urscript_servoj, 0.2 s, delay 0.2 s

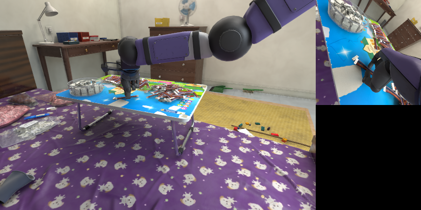R joints -6 42 48 60 -55 -2, 645 -87 221, -3 2 -100, 61 -79 -3, 0, tips 18 36 104, 19 58 104, 7 33 70, -8 29 64, -17 31 56. Torso joints 132. Base. Camera 251 506 494, 37 -84 -40, -92 -40 -1
servoj([-0.1039, 0.7401, 0.8357, 1.0497, -0.9611, -0.0369])
rq_move(255)
set_thumb([0.018, 0.036, 0.104])
set_index([0.019, 0.058, 0.104])
set_middle([0.007, 0.033, 0.070])
set_ring([-0.008, 0.029, 0.064])
set_little([-0.017, 0.031, 0.056])
set_torso([0.132])
set_base([0.000, 0.000, 0.0000])

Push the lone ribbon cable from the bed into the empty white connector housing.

servoj([-0.1044, 0.7444, 0.8231, 1.0398, -0.9569, -0.0244])
rq_move(254)
set_thumb([0.018, 0.041, 0.101])
set_index([0.021, 0.051, 0.100])
set_middle([0.007, 0.032, 0.070])
set_ring([-0.008, 0.029, 0.063])
set_little([-0.016, 0.030, 0.057])
set_base([0.000, 0.000, -0.0001])
